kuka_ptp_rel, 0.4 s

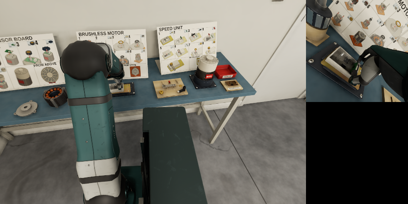R joints 86 28 104 10 -3, 112 -594 39, -3 -1 -100, 11 -99 1, 19, tips 17 23 107, 17 69 107, 6 45 63. Torso joints 490. Base. Head -92 48. Camera -63 96 641, -2 -67 -74, -100 4 0

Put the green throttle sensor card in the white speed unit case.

PTP_REL {A1 -0.06, A2 -0.88, A3 0.18, A4 0.63, A5 0.05}
GRIP(3.3)
